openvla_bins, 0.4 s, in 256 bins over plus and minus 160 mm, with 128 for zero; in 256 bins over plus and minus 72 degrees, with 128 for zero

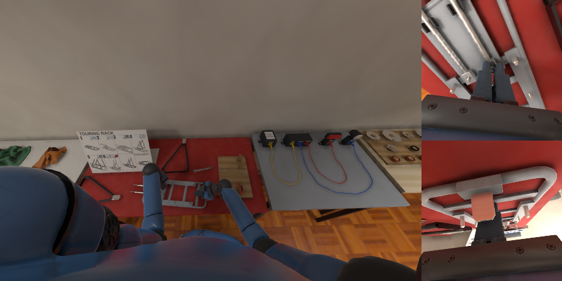R -84 326 862, -70 40 59, -9 78 -62, 0. L -298 287 877, 0 62 78, 68 -57 45, 9. Base. Camera 902, 0 -62 -78

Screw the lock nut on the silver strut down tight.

128 128 128 128 128 128 0 128 128 128 128 127 127 65 128 128 128
